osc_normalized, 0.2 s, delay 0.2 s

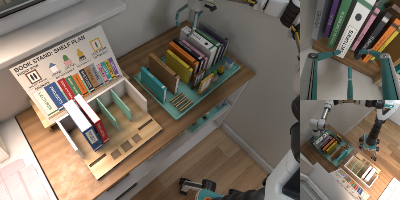R 484 -721 217, 17 -7 -98, 52 85 3, 71, tips 0 -42 199, 37 21 199, -36 21 200. Base. Camera 350 214 1007, 18 -49 -85, -94 -34 0

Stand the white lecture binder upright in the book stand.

[-0.002, -0.020, -0.029, -0.007, 0.015, 0.009, 0.19, 0.000, 0.000, 0.000, 0.000, 0.000, 0.000, 0.000, 0.000, 0.000, 0.000, 0.000, 0.000]
